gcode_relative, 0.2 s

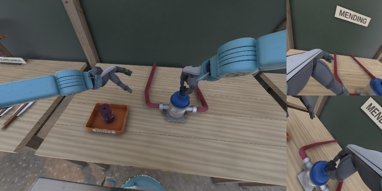R 485 -132 199, 0 -1 -100, 96 27 0, 16, tips 15 25 124, 16 67 125, 7 44 68. L 505 109 202, 17 -80 -57, -98 -20 -1, 96, tips 15 12 123, 21 -106 124, 4 -106 126. Base. Camera 152 8 522, 65 7 -76, 11 -99 0

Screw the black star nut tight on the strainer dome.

T1 G91 G1 X-0.5 Y-0.3 Z-0.1 A-0.2 B0.1 C-22.2 S2.0
T1 M100 (thumb) -0.5 -8.0 1.2
T1 M100 (index) -1.7 7.2 2.0
T1 M100 (middle) 0.0 -0.1 -2.5
